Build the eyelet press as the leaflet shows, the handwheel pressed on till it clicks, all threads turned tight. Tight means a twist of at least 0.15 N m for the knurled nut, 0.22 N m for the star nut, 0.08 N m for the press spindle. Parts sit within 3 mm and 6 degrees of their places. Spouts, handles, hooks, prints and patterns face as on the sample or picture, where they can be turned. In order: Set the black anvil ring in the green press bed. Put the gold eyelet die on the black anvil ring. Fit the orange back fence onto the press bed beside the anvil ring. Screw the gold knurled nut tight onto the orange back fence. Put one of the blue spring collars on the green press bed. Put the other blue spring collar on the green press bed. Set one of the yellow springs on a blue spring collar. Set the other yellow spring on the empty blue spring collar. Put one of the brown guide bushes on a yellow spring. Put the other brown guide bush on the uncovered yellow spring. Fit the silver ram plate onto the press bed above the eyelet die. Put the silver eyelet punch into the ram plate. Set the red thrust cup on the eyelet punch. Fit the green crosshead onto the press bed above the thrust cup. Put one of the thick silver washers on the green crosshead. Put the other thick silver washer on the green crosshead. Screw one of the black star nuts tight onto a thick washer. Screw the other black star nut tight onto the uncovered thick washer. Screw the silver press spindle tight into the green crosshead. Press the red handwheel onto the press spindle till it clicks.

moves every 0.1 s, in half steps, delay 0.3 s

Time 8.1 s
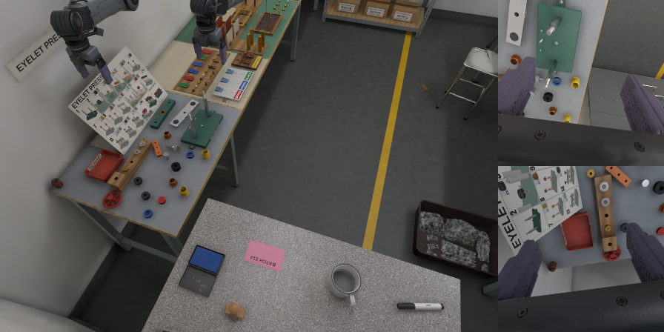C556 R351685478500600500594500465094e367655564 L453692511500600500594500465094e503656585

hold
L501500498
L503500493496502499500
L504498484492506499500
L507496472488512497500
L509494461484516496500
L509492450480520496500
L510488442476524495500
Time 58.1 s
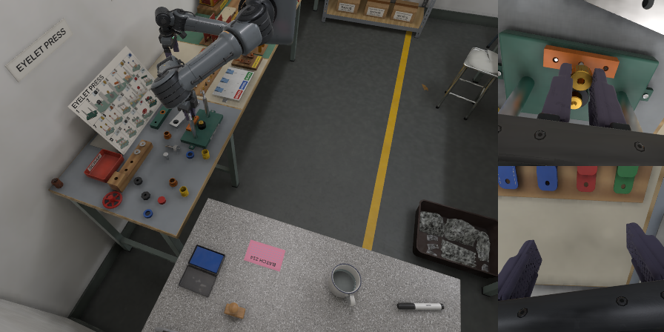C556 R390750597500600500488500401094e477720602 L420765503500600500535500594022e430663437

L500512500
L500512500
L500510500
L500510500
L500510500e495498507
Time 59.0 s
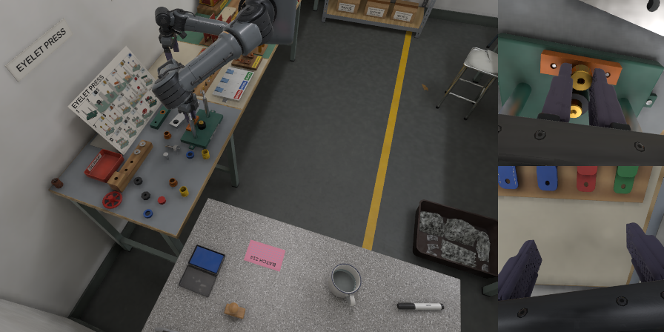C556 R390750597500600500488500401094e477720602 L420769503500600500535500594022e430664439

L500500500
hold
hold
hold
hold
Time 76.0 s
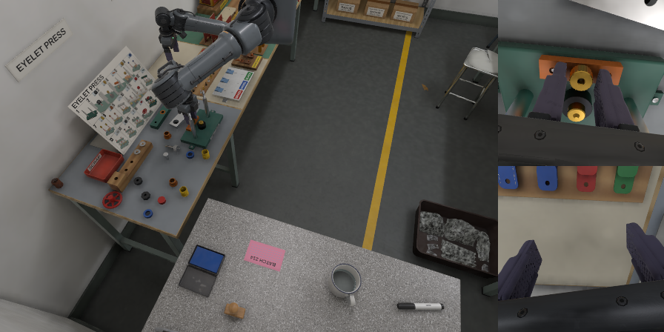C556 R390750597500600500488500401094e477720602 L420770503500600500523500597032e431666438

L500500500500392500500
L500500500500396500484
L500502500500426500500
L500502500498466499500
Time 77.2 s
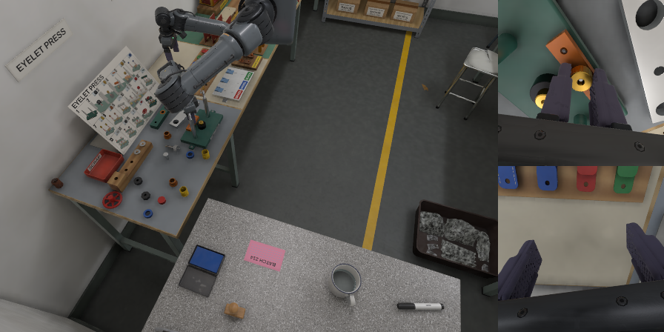C556 R390750597500600500488500401094e477720602 L420770503500600500477500597023e431668438

L501500498500608500490
L501500498500610500500
L501500498500608500500e488478508
L501500498500608500500
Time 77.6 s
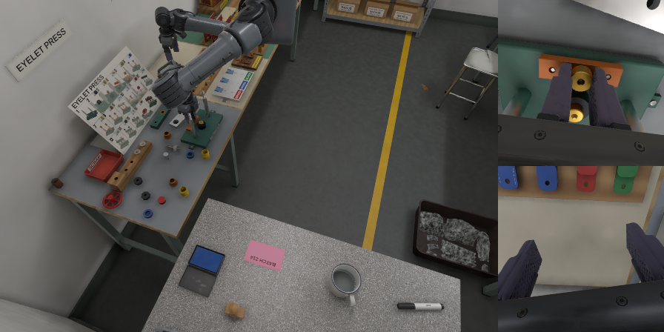C556 R390750597500600500488500401094e477720602 L420770503500600500557500582023e429664439

L501500498500608500500
L501500498500604500510
L499500497500576500500
L499500497500534500500
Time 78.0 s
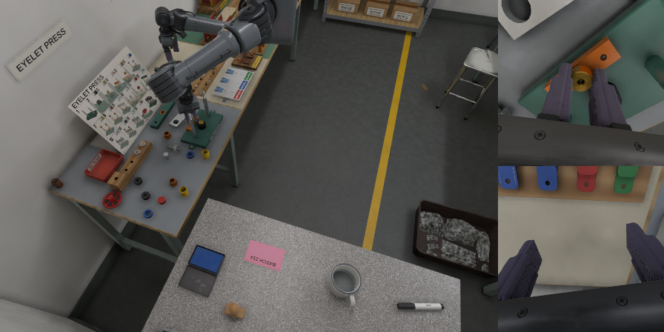C556 R390750597500600500488500401094e477720602 L420770503500600500599500513023e427660441

L499500497500472500500
L499500497500416500500
L500500500500394500500e507512494
L501500503500390500500
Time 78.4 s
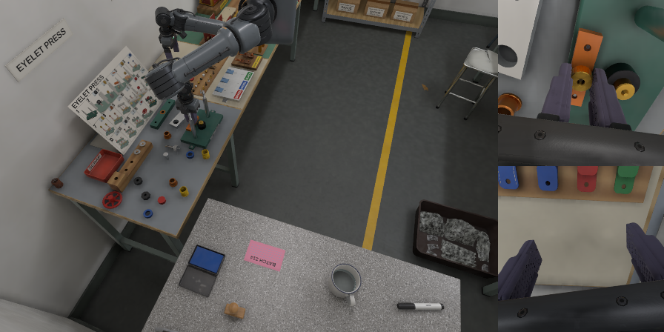C556 R390750597500600500488500401094e477720602 L420770503500600500596500472024e426659441

L499500502500392500500
L501500498500392500500
L500500500500390500500
L500500500500390500500
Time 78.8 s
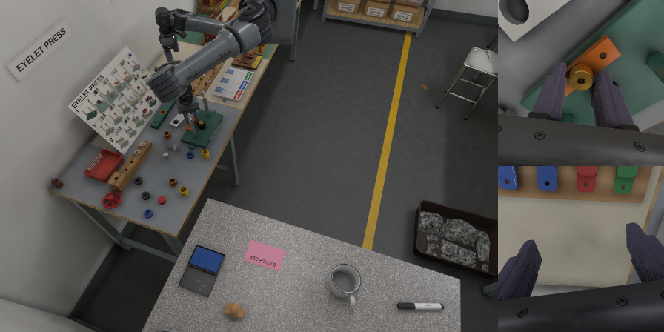C556 R390750597500600500488500401094e477720602 L420770503500600500587500549033e428663440

L500500500500392500500e508512497
L500500500500392500500
L500500500500390500500
L500502500500390500500
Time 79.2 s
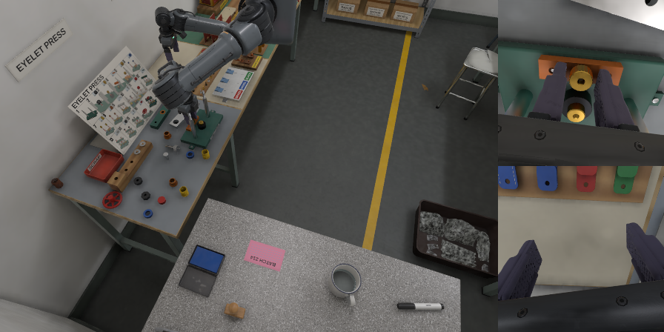C556 R390750597500600500488500401094e477720602 L420770503500600500523500597033e431666438

L500500500500392500500e505510498
L500500500500398500484
L500500500500426500500
L500500500498458499500
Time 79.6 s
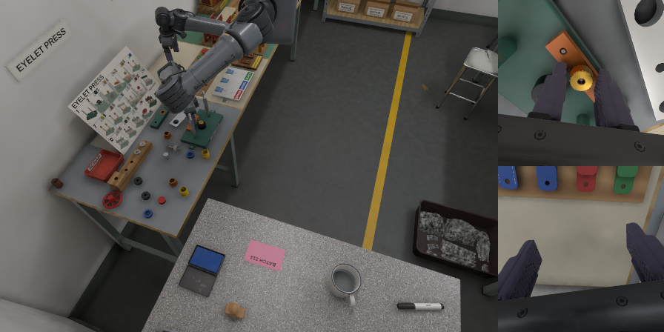C556 R390750597500600500488500401094e477720602 L420770503500600500443500582033e433670437

L500500500500482500500
hold
hold
hold
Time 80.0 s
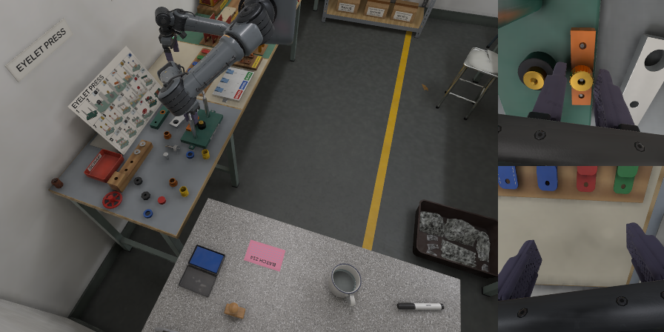C556 R390750597500600500488500401094e477720602 L420770503500600500412500547023e434671437

hold
L500500500500546500490
L500500500500592500500
L500500500500608500500
L500500500500608500500e488484508
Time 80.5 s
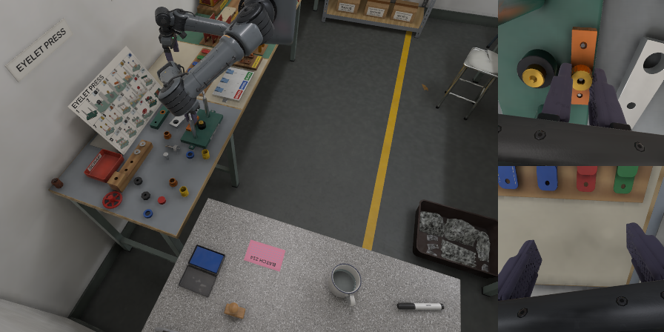C556 R390750597500600500488500401094e477720602 L420770503500600500419500558022e433671437

L500500500500608500504
L500500500500608500500
L500500500500610500500e489482506
L500500500500610500500
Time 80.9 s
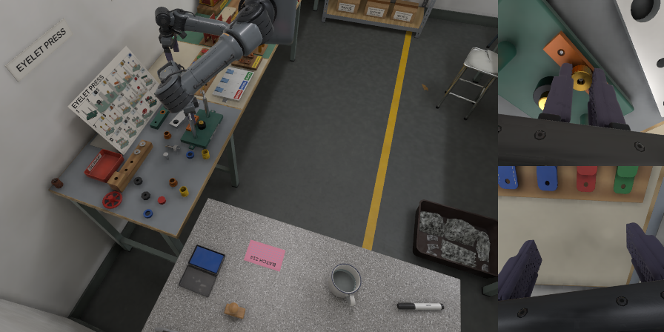C556 R390750597500600500488500401094e477720602 L420770503500600500488500599021e431668438

L500500500500608500500
L500500500500608500500
L500500500500610500500e488482508
L500500500500610500500
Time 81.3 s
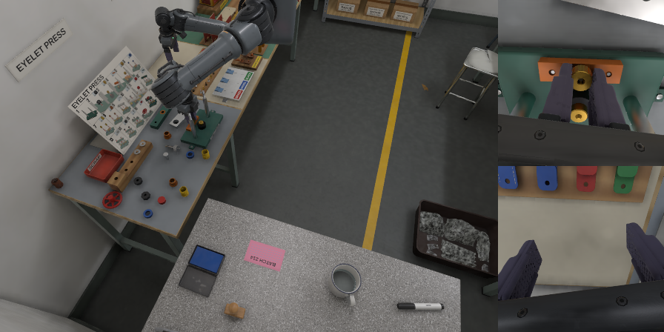C556 R390750597500600500488500401094e477720602 L420770503500600500565500576021e429664439

L500500500500608500500
L500500500500602500512
L500500500500574500500e491482507
L498500499500534500500
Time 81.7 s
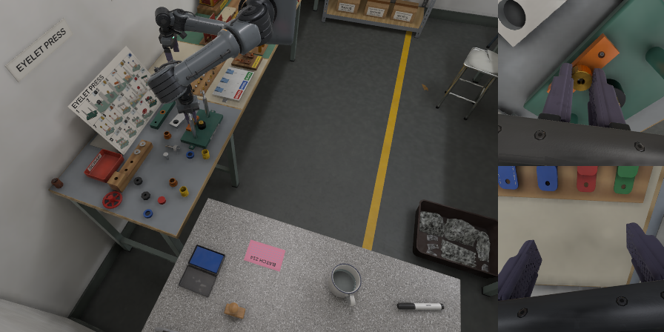C556 R390750597500600500488500401094e477720602 L420770503500600500600500503021e427661441

L498500499500472500500
L498500499500418500500
L500500500500396500500
L500500500500390500500
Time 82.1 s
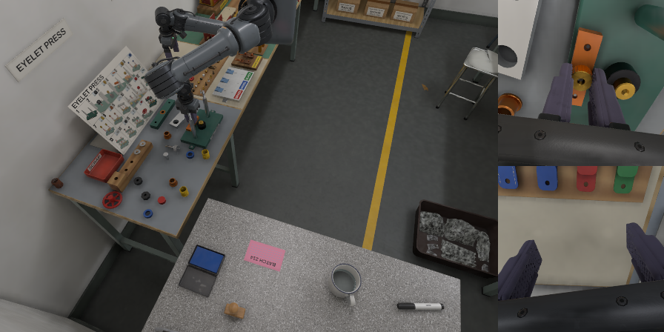C556 R390750597500600500488500401094e477720602 L420770503500600500598500480030e426659442

L500500500500390500500
L500502500500392500500e509514495
L500502500500392500500
L500500500500390500500
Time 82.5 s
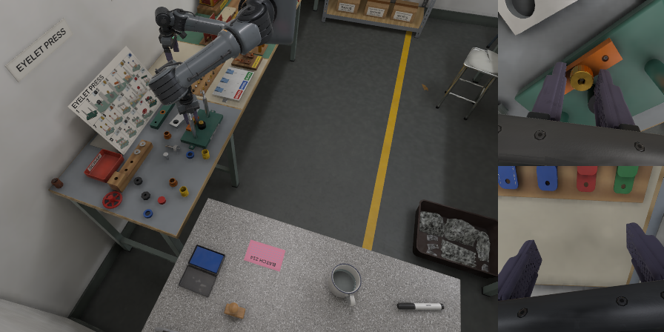C556 R390750597500600500488500401094e477720602 L420770503500600500582500557033e429663440

L501500498500390500500
L501500498498392499500e506512496
L499500502498392499500
L499500502500392500500
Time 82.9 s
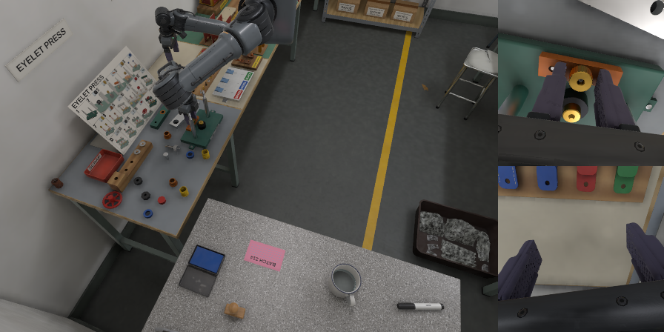C556 R390750597500600500488500401094e477720602 L420770503500600500512500599033e431667438

L500500500500390500500
L501500498500396500484
L500500500500426500500e503502499
L500500500500466500500
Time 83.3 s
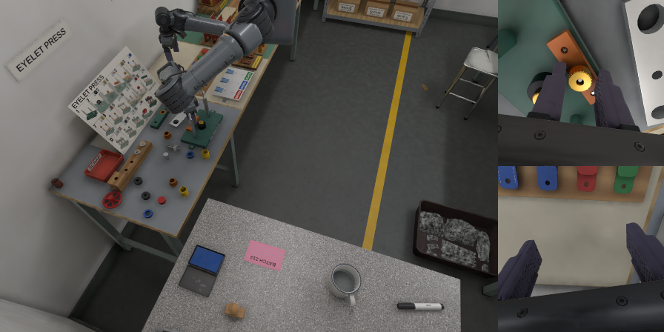C556 R390750597500600500488500401094e477720602 L420770503500600500435500576033e433670437

L499500502500528500500
L500500500500582500500
L500500500500606500500
L500500500500610500500
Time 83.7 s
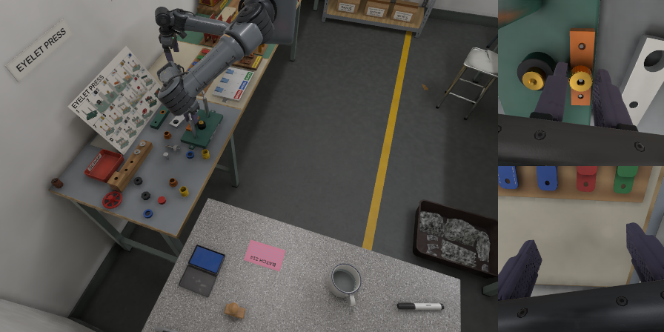C556 R390750597500600500488500401094e477720602 L420770503500600500419500559023e433670437

L500500500500610500500
L500500500500610500490e489484506
L500500500500608500500
L500500500500608500500
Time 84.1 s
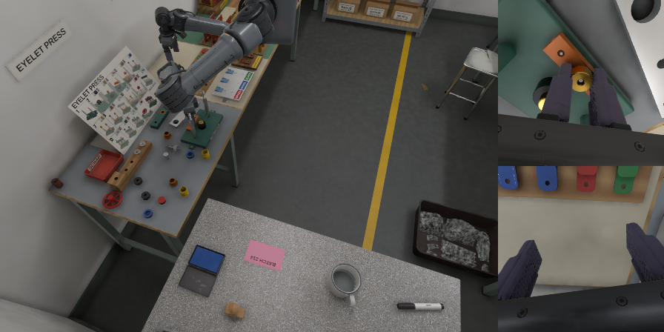C556 R390750597500600500488500401094e477720602 L420770503500600500488500599023e432668438

L501500498500610500500e489480506
L501500498500608500500
L501500498500608500500
L501500498500610500500
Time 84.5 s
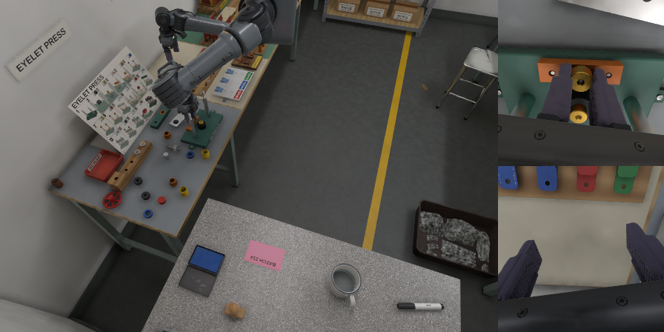C556 R390750597500600500488500401094e477720602 L420770503500600500566500576022e429664440

L501500498500610500500e489480506
L501500498501602498510
L499500497501574498500
L499500497500534500500
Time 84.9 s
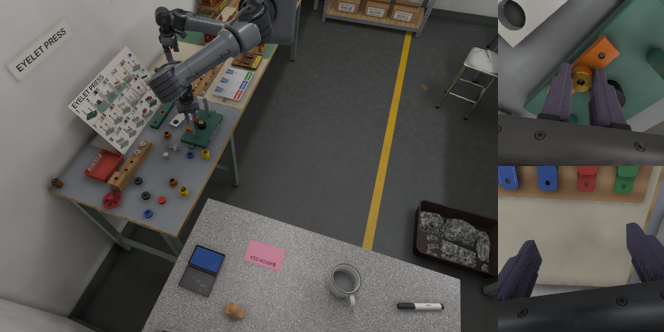C556 R390750597500600500488500401094e477720602 L420770503500600500600500502022e427660441

L499500497500472500500
L499500497500418500500
L500500500500394500500
L501500503500390500500e509514495
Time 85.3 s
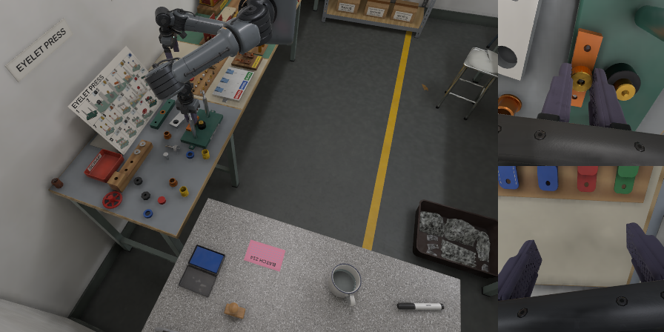C556 R390750597500600500488500401094e477720602 L420770503500600500598500479032e426660441

L500500500500392500500
L498500499500392500500
L500502500498390499500
L500500500498392499500
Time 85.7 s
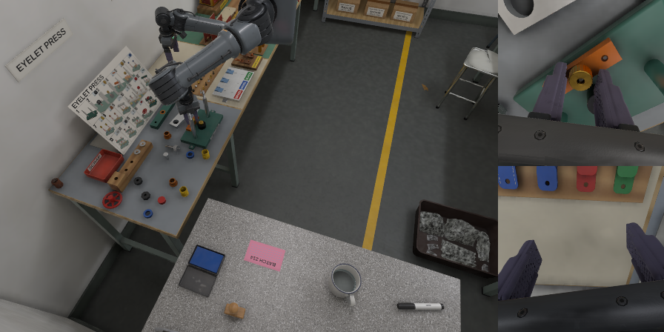C556 R390750597500600500488500401094e477720602 L420770503500600500582500557032e429663440

L500500500500392500500e508514497
L501500498500390500500
L500500500500390500500
L502500501500392500500
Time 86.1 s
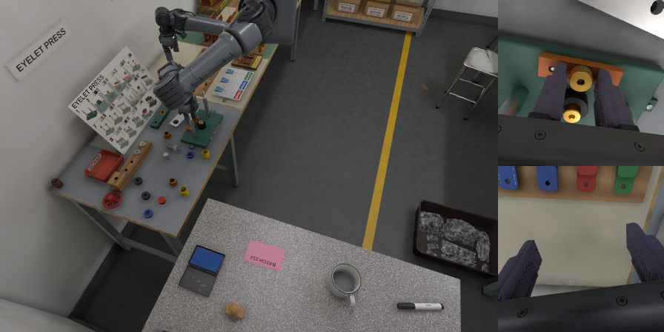C556 R390750597500600500488500401094e477720602 L420770503501600500513500599032e431667438

L499500502499392502500e504510500
L500500500498396499484
L500500500500426500500
L500500500500458500500
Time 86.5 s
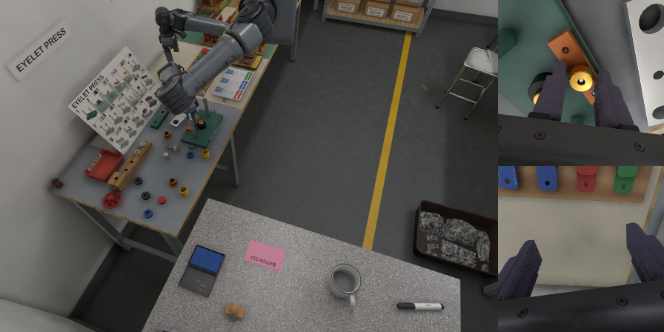C556 R390750597500600500488500401094e477720602 L420770503500600500435500576032e433670437

L500500500500482500500
hold
hold
hold
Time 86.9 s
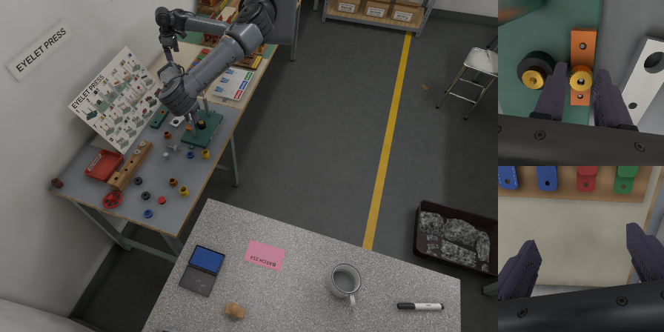C556 R390750597500600500488500401094e477720602 L420770503500600500411500546023e434672437

hold
L500500500500500500490
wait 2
L500500500500540500500
L500500500500580500500
L500500500500592500500
L500500500500594500500e490484504
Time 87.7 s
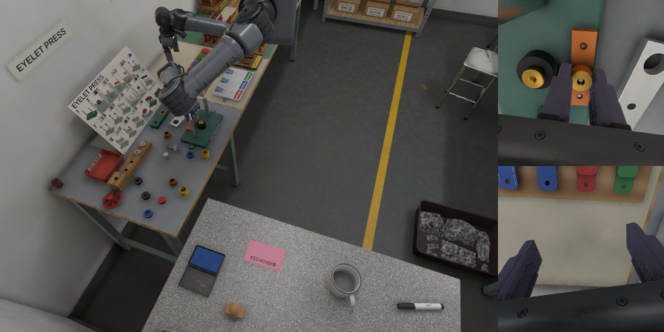C556 R390750597500600500488500401094e477720602 L420770503500600500417500556022e434671437

L500500500500594500500
L500500500500594500500
L500500500500594500500
L500500500500594500500e491486505
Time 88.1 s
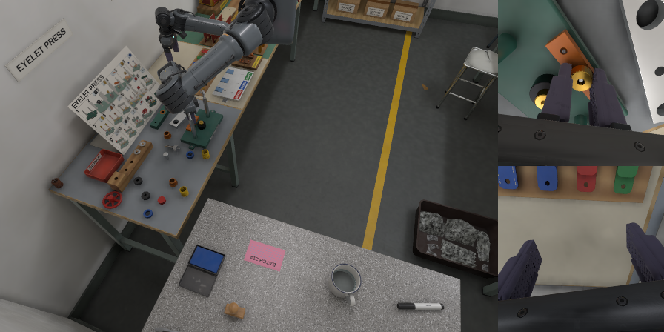C556 R390750597500600500488500401094e477720602 L420770503500600500475500597022e432668438

L500500500500594500500
L500500500500594500500
L500500500500594500500e489482506
L500500500500588500500
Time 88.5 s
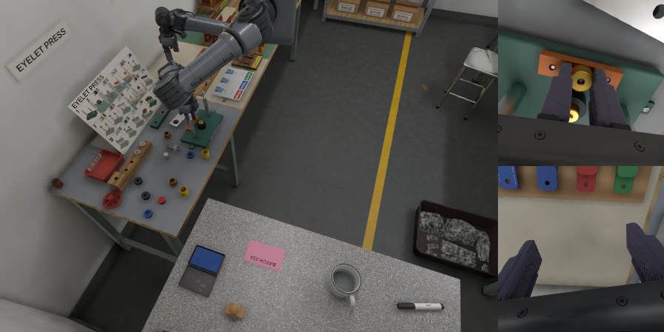C556 R390750597500600500488500401094e477720602 L420770503500600500545500589022e430666439

L500500500500564500500
L500500500500538500500
L500500500500518500500
hold
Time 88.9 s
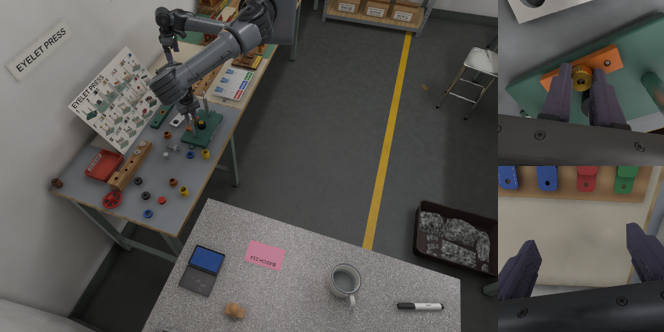C556 R390750597500600500488500401094e477720602 L420770503500600500588500547022e428663440

hold
L500500500500516500500
L500500500500534500500
L500500500500540500500
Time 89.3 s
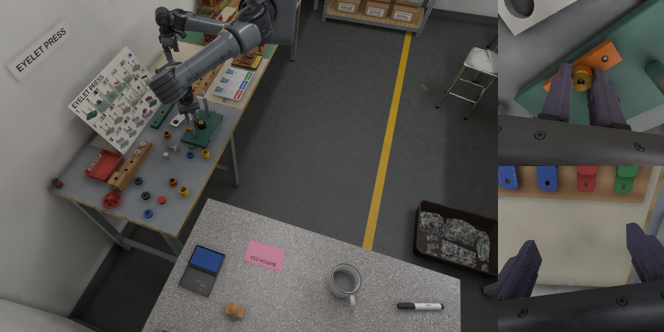C556 R390750597500600500488500401094e477720602 L420770503500600500592500539022e428662440

L500500500500540500500
L500500500500540500500
L500500500500540500500
L500500500500538500500
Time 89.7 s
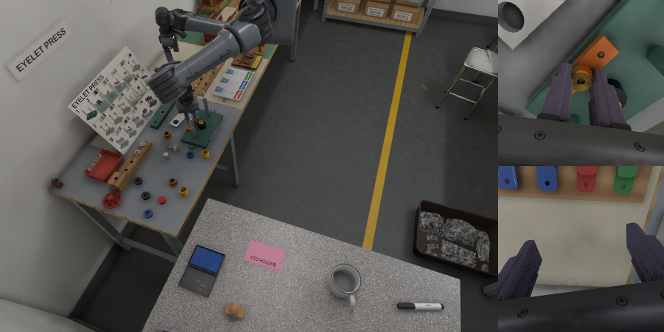C556 R390750597500600500488500401094e477720602 L420770503500600500599500512022e427661441

L500500500500538500500
L500500500500540500500e493488506
L500500500500538500500
L498500499500522500500
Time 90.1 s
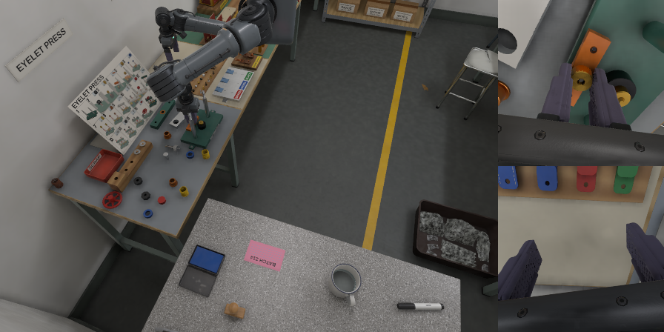C556 R390750597500600500488500401094e477720602 L420770503500600500598500482022e427660441

hold
hold
hold
L498500499500500500510
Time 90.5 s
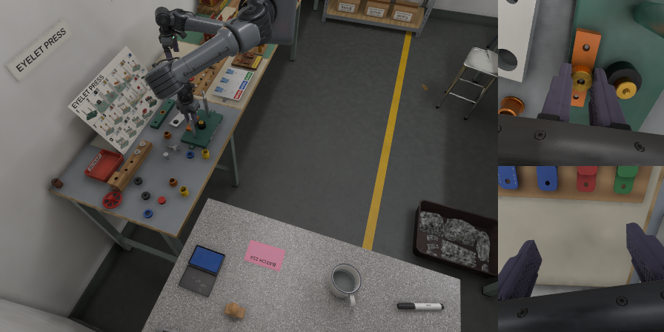C556 R390750597500600500488500401094e477720602 L420770503500600500594500465022e426659442

hold
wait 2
L502500501
hold
L502500501500476500500
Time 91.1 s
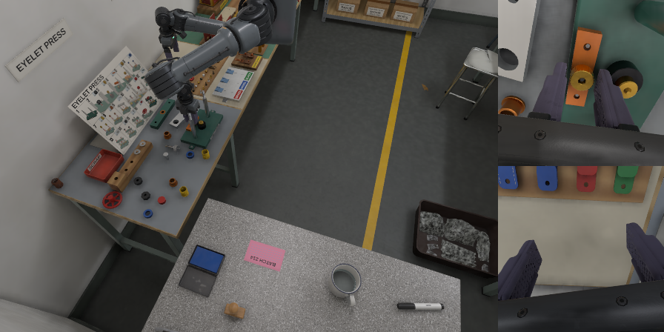C556 R390750597500600500488500401094e477720602 L419770503500600500594500465032e426659442

L500500500500430500500
L500500500500400500500
L501500498500392500500
L500500500500390500500e509514493
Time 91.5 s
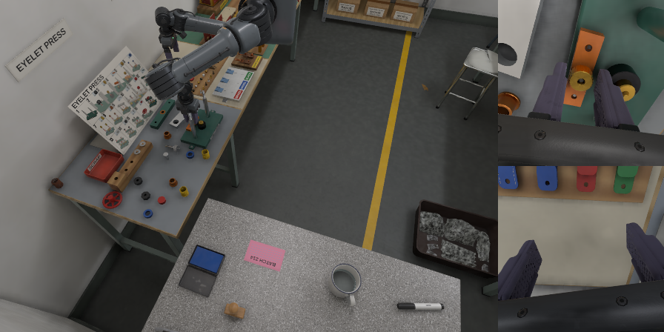C556 R390750597500600500488500401094e477720602 L420770503500600500599500489032e427660441

L500500500500390500500
L500500500500392500500
L501500498500392500500
L500500500500390500500e506510496
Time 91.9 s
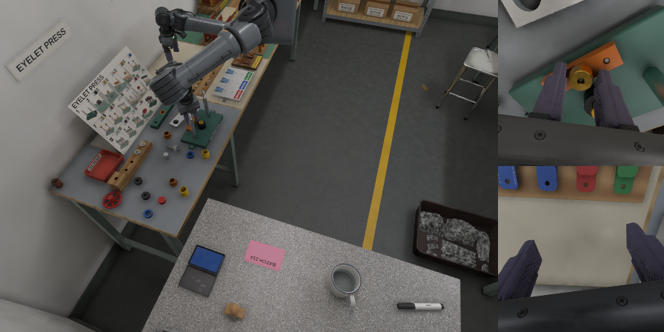C556 R390750597500600500488500401094e477720602 L420770503500600500575500566032e429664440

L498500499500390500500
L497500501500416500500
L500500500500460500500
hold
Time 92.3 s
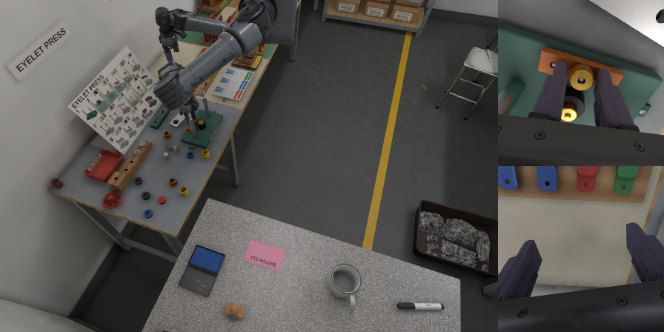C556 R390750597500600500488500401094e477720602 L420770503500600500501500600032e431667438

hold
L500500500500500500481
hold
hold
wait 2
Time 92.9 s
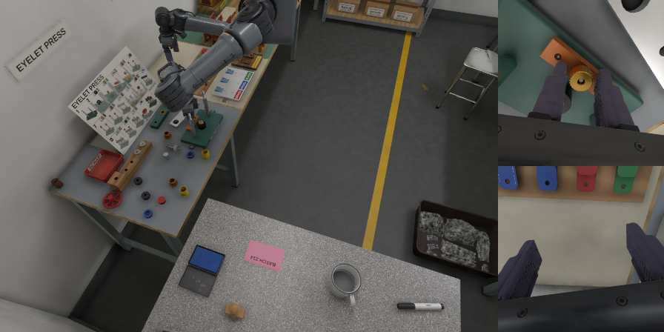C556 R390750597500600500488500401094e477720602 L420770503500600500483500599032e432668438

hold
hold
hold
L500500500500502500490
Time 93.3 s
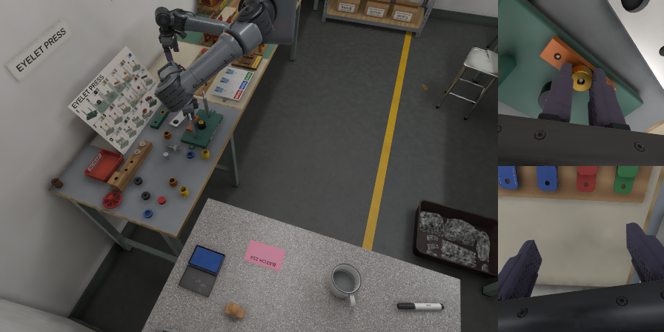C556 R390750597500600500488500401094e477720602 L420770503500600500483500599021e432668438

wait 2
L500500500500518500500
L500500500500538500500
L500500500500546500500
L500500500500546500500
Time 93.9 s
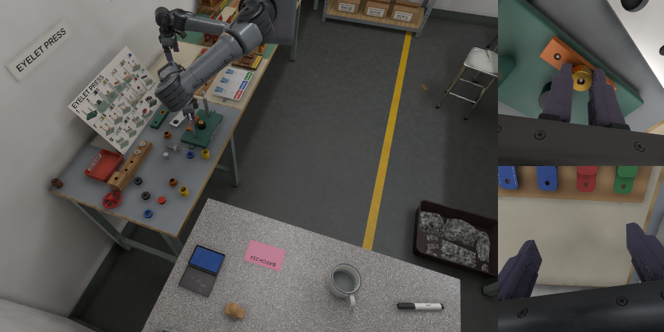C556 R390750597500600500488500401094e477720602 L420770503500600500486500599021e431668438

L500500500500544500500
L500500500500544500500
L500500500500546500500
L500500500500546500500
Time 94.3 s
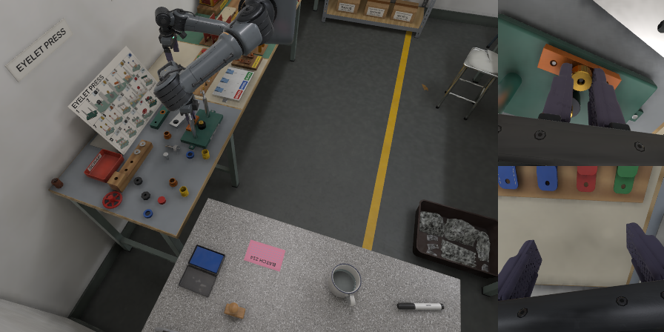C556 R390750597500600500488500401094e477720602 L420770503500600500520500598021e431667438

L500500500500544500500
L500500500500544500500e491486505
L500500500500546500500
L500500500500546500500
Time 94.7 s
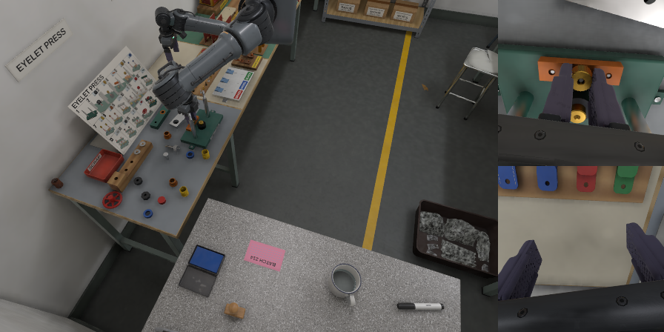C556 R390750597500600500488500401094e477720602 L420770503500600500552500585021e430665439

L500500500500544500500
L500500500500544500500
L500500500500546500500
L500500500500546500500
